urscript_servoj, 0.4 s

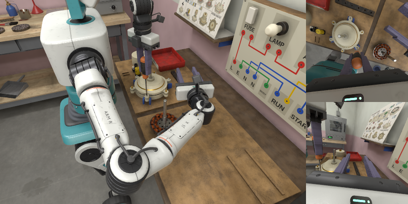R joints 11 80 -24 114 -12 45 -97, 425 -175 209, 28 96 -6, 96 -28 1, 55. L joints 141 -6 -105 99 141 -69 113, 272 -94 204, 0 0 -100, 42 -91 0, 29. Torso joints 362. Base. Camera 68 -761 649, 25 70 -67, 94 -35 -2
servoj([0.1985, 1.3885, -0.4218, 1.9887, -0.2124, 0.7915, -1.6992]) # right
rq_move(146) # right
servoj([2.4538, -0.1075, -1.8395, 1.7325, 2.4527, -1.1969, 1.9638]) # left
rq_move(198) # left
set_torso([0.362])
set_base([0.000, 0.000, 0.0000])

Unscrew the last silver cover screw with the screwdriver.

servoj([0.2012, 1.3891, -0.4217, 1.9900, -0.2133, 0.7901, -1.6954]) # right
servoj([2.4445, -0.0931, -1.8186, 1.7298, 2.4409, -1.2194, 2.2454]) # left
rq_move(255) # left
set_torso([0.361])
set_base([0.000, 0.000, 0.0003])
